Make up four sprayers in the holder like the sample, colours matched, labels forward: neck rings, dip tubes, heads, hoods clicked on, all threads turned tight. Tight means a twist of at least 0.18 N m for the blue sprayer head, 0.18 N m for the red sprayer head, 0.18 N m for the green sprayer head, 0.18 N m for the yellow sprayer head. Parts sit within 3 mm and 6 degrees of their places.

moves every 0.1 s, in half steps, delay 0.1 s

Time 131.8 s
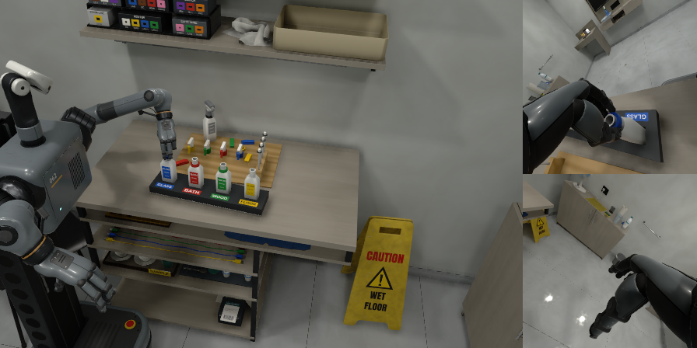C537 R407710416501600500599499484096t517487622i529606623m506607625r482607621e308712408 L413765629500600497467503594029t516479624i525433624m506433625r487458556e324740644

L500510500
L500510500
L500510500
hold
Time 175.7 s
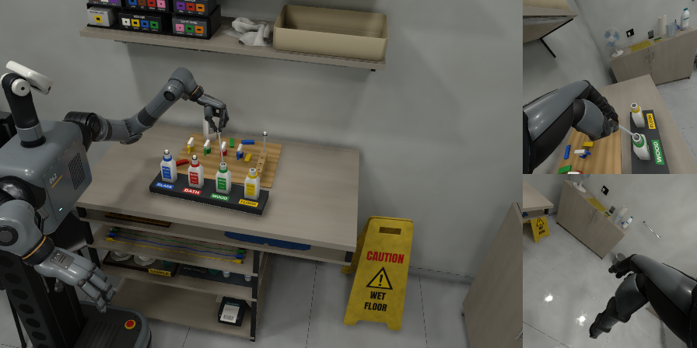C537 R407710416501600500599499484096t517487622i529606623m506607625r482607621e309712408 L467726620515596477402511483002t517466623i524449625m506446624r486457556e375748643

hold
L507514490508500504500
L512532479515500507500
L516552471517500510500
L517568468517500510500
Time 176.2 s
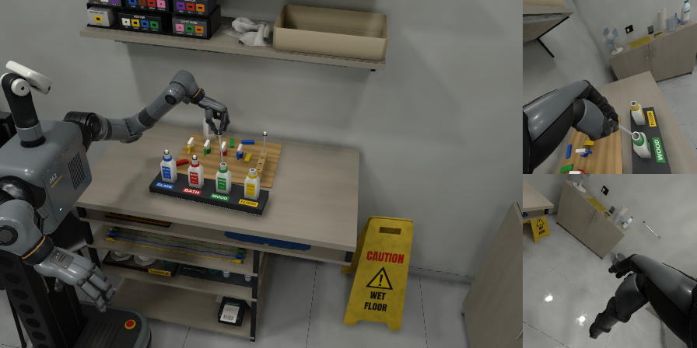C537 R407710416501600500599499484096t517487622i529606623m506607625r482607621e309712408 L469731617512598484402509483002t517466623i524449625m506446624r486457556e375746643

L514576475519500509500
L510580480516500508500
L506580488511500505500
L501578494
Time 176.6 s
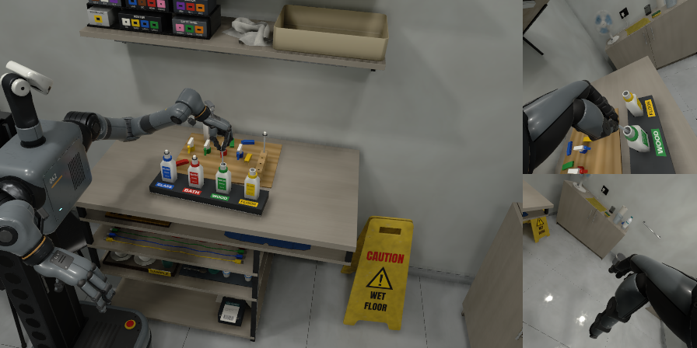C537 R407710416501600500599499484096t517487622i529606623m506607625r482607621e309712408 L471747612505600496401504484002t517466623i524449625m506446624r486457556e373747643

L499562498501500502500
L500542500
L500522500
hold
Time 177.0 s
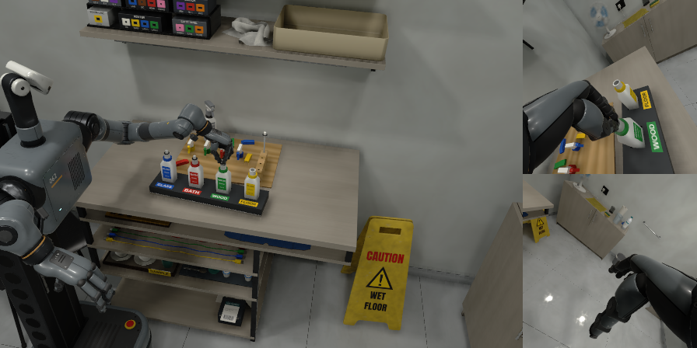C537 R407709416501600500599499484096t517487622i529606623m506607625r482607621e309712408 L471759612504600497401503484002t517466623i524449625m506446624r486457556e370750642

hold
hold
Lt501494498i500503499m500503499
Lt500501500i500501500m500501500
Li500499500m500499500
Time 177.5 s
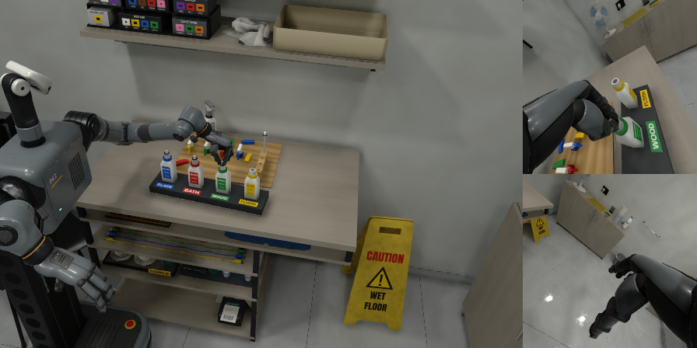C537 R407710416501600500599499484096t517487622i529606623m506607625r482607621e309712408 L471760612504600497401504484003t517466623i524448625m506446625r486457556e369750642

L500500500t500501500i500498500m500498500
Lt500501500i500497500m500497500
Lt500502500i500497500m500497500
Lt500508500i501486499m500490500r500501504
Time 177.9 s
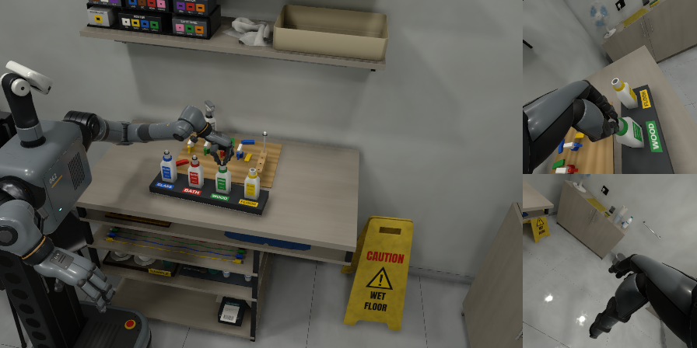C537 R407710416501600500599499484096t517487622i529606623m506607625r482607621e309712408 L471760612504600497401504484008t517469624i524446625m506443625r486457556e369750642

Lt500513500i502482499m500485500r500501505
Lt500512500i502483500m500486500r500501505
Lt500506500r500501506
Lt500501500i500497500r500501505
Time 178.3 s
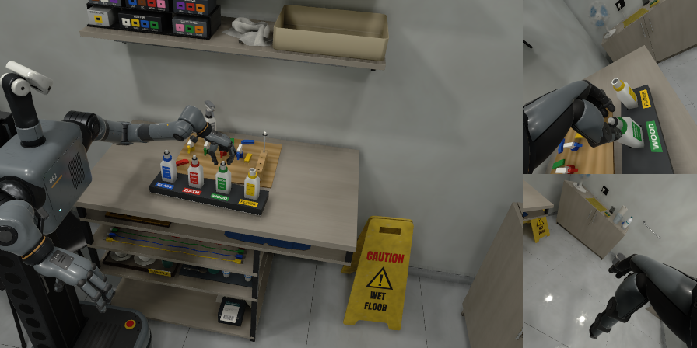C537 R407710416501600500599499484096t517487622i529606623m506607625r482607621e309712408 L471760612504600497401504484035t517480624i526428625m506428625r487459561e369750642

Lt500499500r500501504
hold
Lr500500501
hold
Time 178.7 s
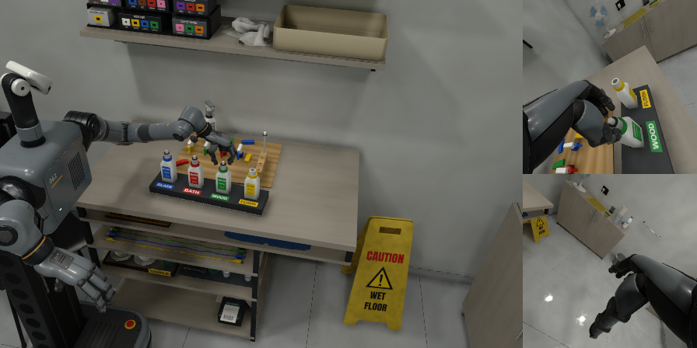C537 R407710416501600500599499484096t517487622i529606623m506607625r482607621e309712408 L471760612504600497401504484037t517480624i526427625m506427625r487460566e369750642

L500498500
L503486505
L510466510
L527466530
